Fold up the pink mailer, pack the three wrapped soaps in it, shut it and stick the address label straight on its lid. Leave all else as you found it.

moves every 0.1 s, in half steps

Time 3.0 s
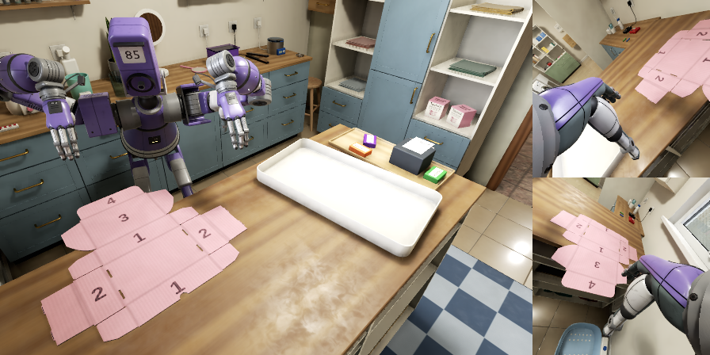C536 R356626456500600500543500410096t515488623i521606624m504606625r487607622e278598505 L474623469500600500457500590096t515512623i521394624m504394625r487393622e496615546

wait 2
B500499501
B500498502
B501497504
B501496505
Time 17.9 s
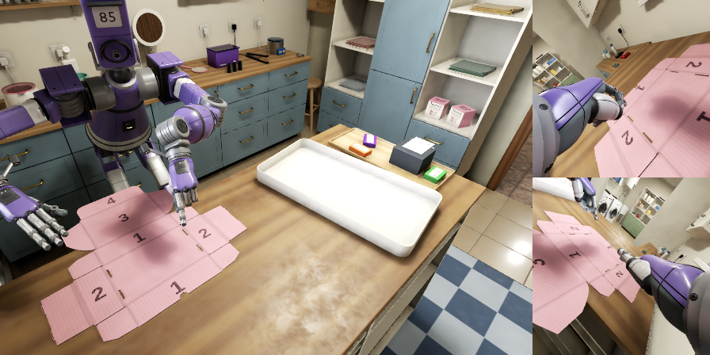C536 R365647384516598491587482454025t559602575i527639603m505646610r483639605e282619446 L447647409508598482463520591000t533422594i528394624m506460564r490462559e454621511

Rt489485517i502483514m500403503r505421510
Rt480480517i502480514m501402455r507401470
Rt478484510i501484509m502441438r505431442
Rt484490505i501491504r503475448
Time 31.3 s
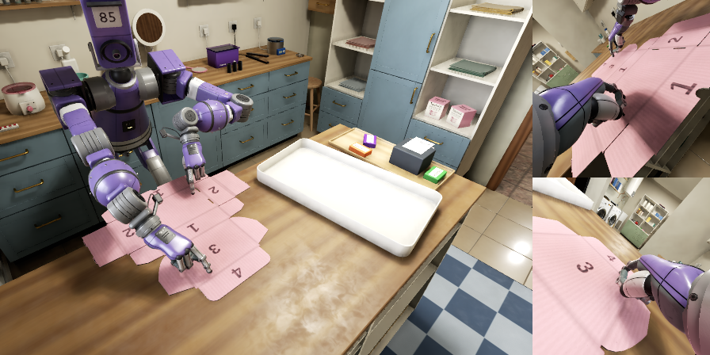C536 R454668378522597489586475455000t533578594i529603624m506540564r490538559e375623449 L441666465505599488463513592000t533422594i531404625m506460564r490462559e476636553

R479474502505500495500i500505498e492574511 L495488503502512500500i498490498
R469480504506502493500i500506498e486578509 L495496503500514500500i498488497
R466480505506502491500e484560507 L495498505500516500500i499490497
R466478505508500489500 L495500505500516500500
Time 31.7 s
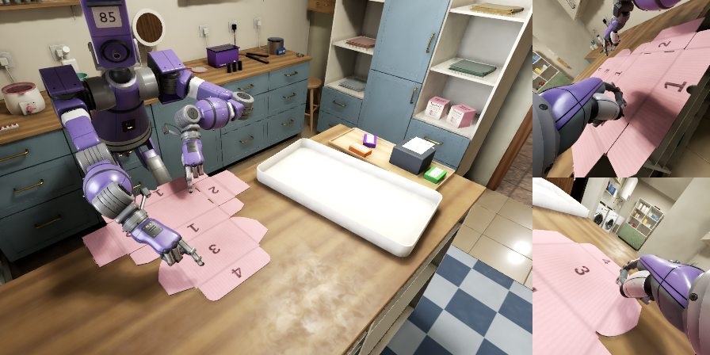C536 R447663379528596492584472453000t533578594i529609622m506540564r490538559e372637451 L440666466504599488473512596000t533422594i529391622m506460564r490462559e476634555

R454472507511500486500 L493502507500522500500
R433458507514502480500e462554498 L488500510500532500500
R418452510515504478500e441556490 L487500512500538500500
R420450510515502478500e428542481 L487498512498538502500
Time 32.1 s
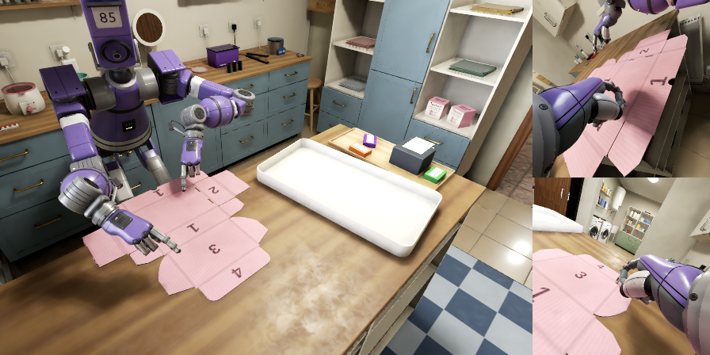C536 R433654381541591500578464449000t533578594i529609622m506540564r490538559e364649451 L438665468501599488497513599000t533422594i529390621m506460564r490462559e478633560

R420450510517502477500e421534478 L487500512500538502500
R420450512519502477500e428528483 L487500512500538500500
R420450510517502477500 L485498511500538500500
R420448510517502475500 L485500511500538502500
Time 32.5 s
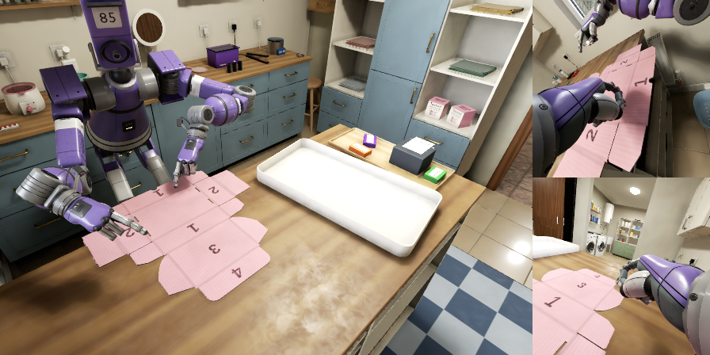C536 R417643384556582509570458443000t533578594i529609622m506540564r490538559e350655448 L434665471497599487525513596000t533422594i529390621m506460564r490462559e479631564

R445466507514500482500 L487500512500538502500
R475486501506500493500 L487500512500538500500
L493500507498526500500
hold
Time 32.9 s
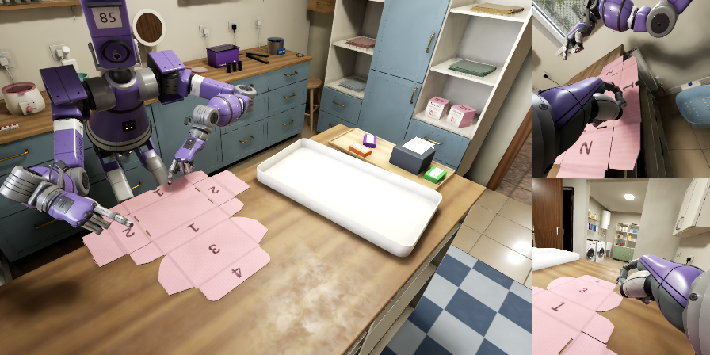C536 R412639385561578512568456441000t533578594i529609622m506540564r490538559e346657448 L432665473494599487545514588000t533422594i529390621m506460564r490462559e479631566

R500500500 L500500500500502500500
hold
hold
Rt500497504i499500500m500500501
Rt498480520i497499501m500497514r500497508
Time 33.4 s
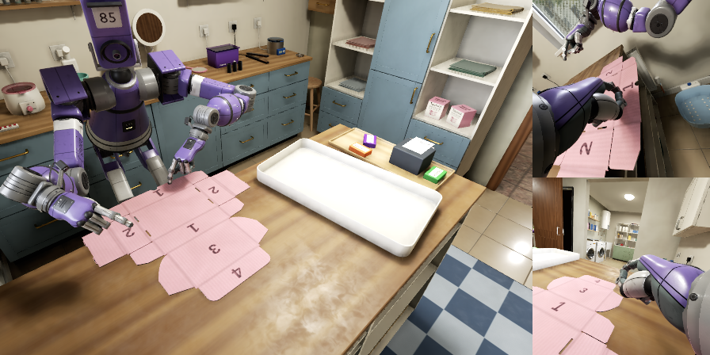C536 R412639385561578512568457441000t533576597i528609622m506540565r490538559e346657448 L432665473494599488546514588000t533422594i529390621m506460564r490462559e479631565

Rt492452531i495498502m499516546r499502535
Rt488428526i494497502m499544557r498530558
Rt486434512m499565544r497567552
Rt488454499i497498501m499552517r498566528
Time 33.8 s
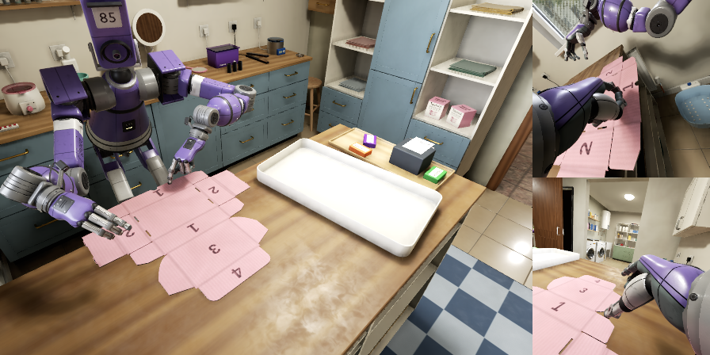C536 R412639385561578512568457441079t520503627i522607624m504588626r488579623e346657448 L432665472494599488546514588000t533422594i529390621m506460564r490462559e479631565

Rt493477495m500528501r499541504
Rm500511499r500515498
hold
Rm500502500
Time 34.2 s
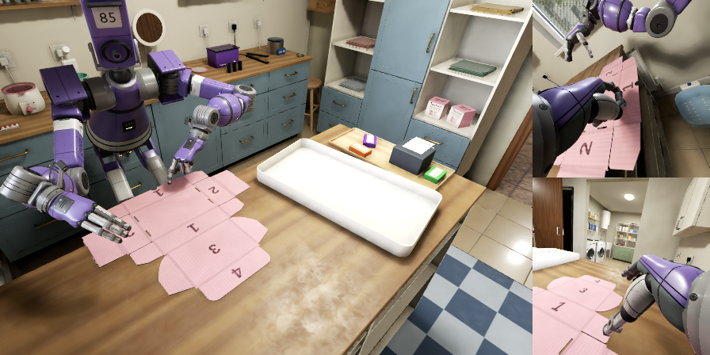C536 R412639385561578512568457441096t515488623i521605625m504606625r488606622e346657448 L432665473494599488546514588000t533422594i529390621m506460564r490462559e479631565

hold
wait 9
R502498492512508492500t500504501i500499500m500499500r500499500
R503496484522516484500t500513502i500493501m500493500r500494500
R504494482524520480500t500518501i500488500m500488500r500489500
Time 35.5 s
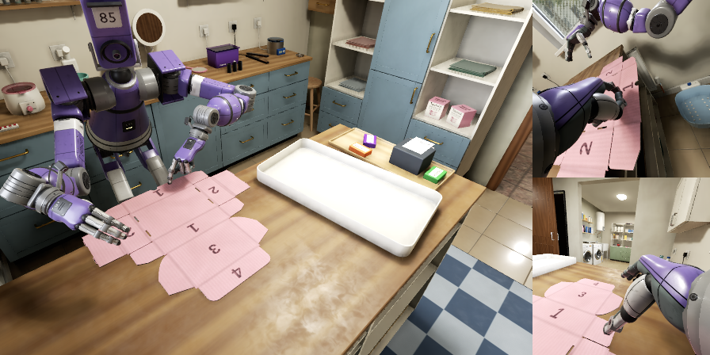C536 R412639383566573515562458434095t515493624i521600626m504605625r488604622e347657448 L432665473494599488546514588000t533422594i529390621m506460564r490462559e479631565

R504494482524520480500i500492499m500488500r500489500
R505496485526518481500t500512500i500495498m500488500r500489500
R505500487528518483500t500512500i500494499m500488500r500489500
R505502487531518488500t500508500i500489500m500488500r500489500e499504504
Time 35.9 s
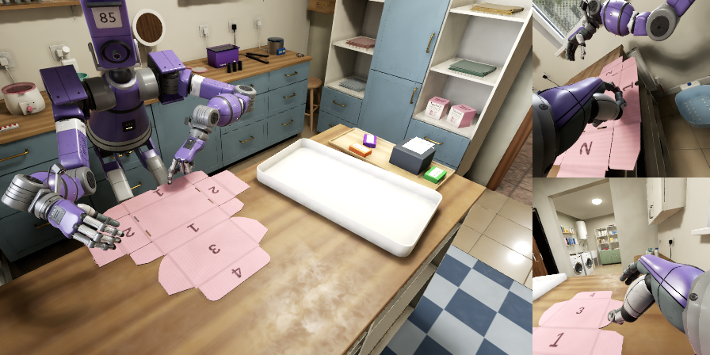C536 R414637380578560518546465418064t515511624i521590625m504589625r488590622e350659450 L432665473494599488546514588000t533422594i529390621m506460564r490462559e479631565

R507504487533516490500t500506500i500487500m500488500r500489500e494500499
R506504489532514492500t500503500i500489500m500495500r500490500
R508506491532514492500i500495500m500495500r500495500
R510506492532514492500t500499500i501500500m499500500r500497500e498498498
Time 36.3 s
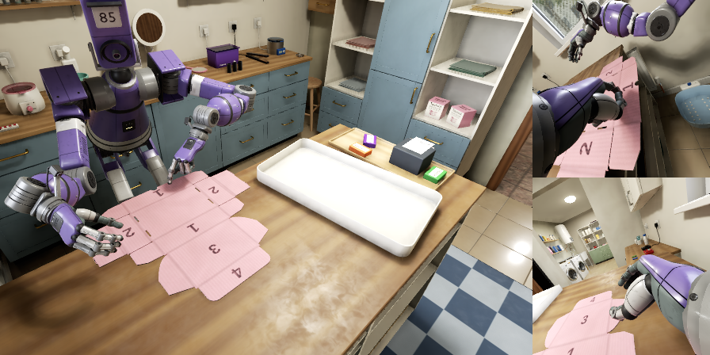C536 R415638378584549522534484407046t515517624i521576625m504578625r488577622e351658450 L432665472494599488546514588000t533422594i529390621m506460564r490462559e479630565

R510508492534514495500t500510499i500495500m500496500e493496494
R506510491536514495500t500501500i500499500m500498500 L498500500
R508508491533512497500t500509499i500494499m500497499 L498502500
R509508494535512497500t500497500i500501500m500499500 L498510502
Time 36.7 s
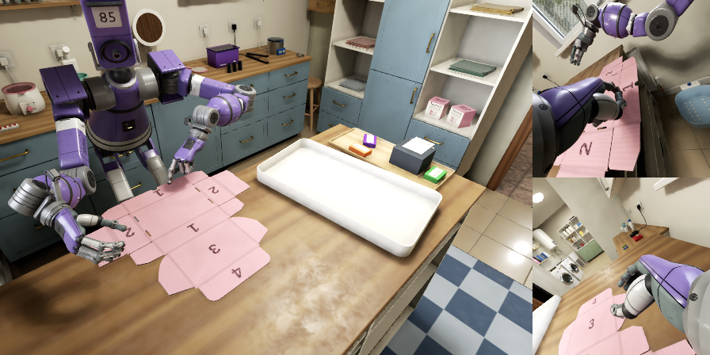C536 R417639376588540525524508403038t515521624i521574625m504575625r488577622e351657450 L432665472494599488546514588000t533422594i529390621m506460564r490462559e479631565

R509508494533512497500e503492495 L496520501
R507510493533512497500t500495501m500501501e494492491 L494524501
R507510493535512497500e498490491 L492524500
R507510495535510497500 L496518501496500497500
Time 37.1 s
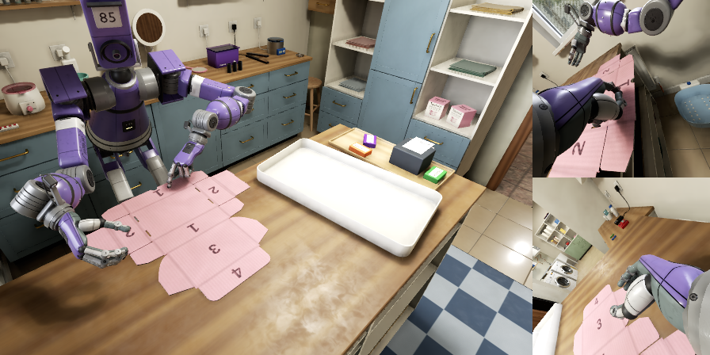C536 R419641375592530526516533407042t515518624i521575625m504575626r488577622e351655448 L431670473494599488546514588000t533422594i529390621m506460564r490462559e478633566

R509510496535510497500 L498514500495500495500
R509510494535510499500 L500512500493500493500
R509512494535510499500 L500514500491500492500
R509512496535510497500 L502514500491500492500
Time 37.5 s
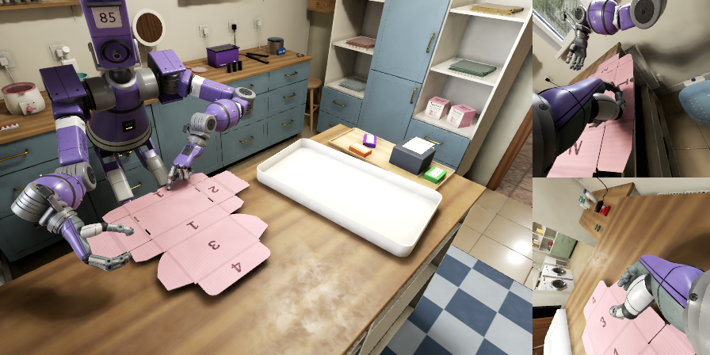C536 R421643373594521526510556418042t515518625i521575625m504576626r488577622e354651447 L431673472499598482546516587000t533422594i529390621m506460564r490462559e478635567

R509510496533510497500e502486492 L500512500493500493500
R509510496535512499500e494484489 L500512498493500493500i499501501
R507512493535512499500 L500514498493500493500
R507510495535510497500 L500514500491500492500
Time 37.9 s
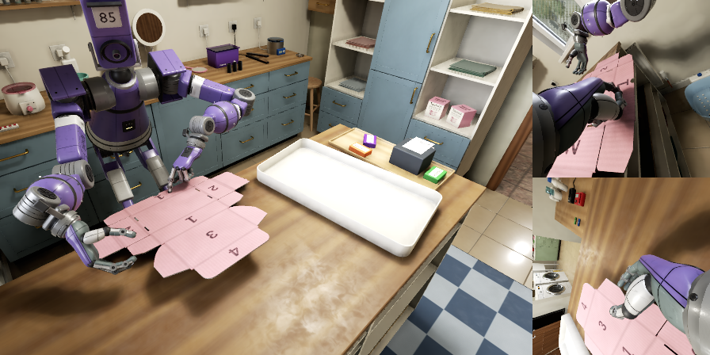C536 R423645372597512523506576435042t515518625i521575625m504576626r488577622e354648445 L431675472504597477547519586000t533422594i529390622m506460564r490462559e477636569

R509510496535510497500 L502512500491500492500
R509510496535510499500 L502512500493500493500
R509512496535510499500 L500512500493500493500
R509510496535510497500
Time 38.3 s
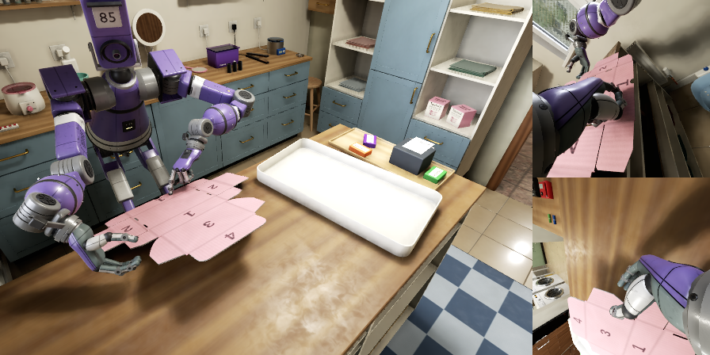C536 R425647371598505518503590457042t515518625i521575625m504576626r488577622e356643443 L431677472509595471549521585000t533422594i529390622m506460564r490462559e477639570

R509510498533510498500
R504506499520506500500
hold
hold
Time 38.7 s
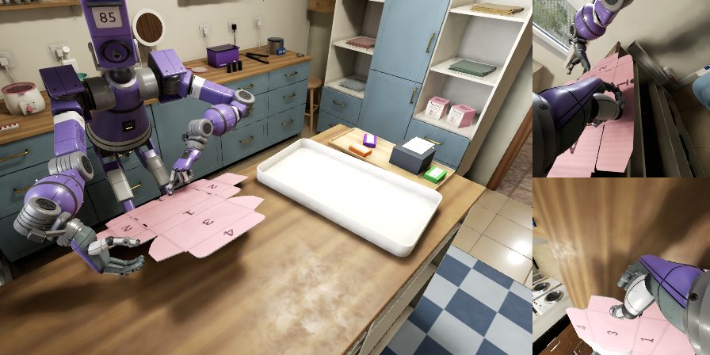C536 R426648371599501514503596472042t515518625i521575625m504576626r488577622e356639442 L431678472510595470549521585000t533422594i529390622m506460564r490462559e477639571

hold
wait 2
L502502498
Li500500499
hold
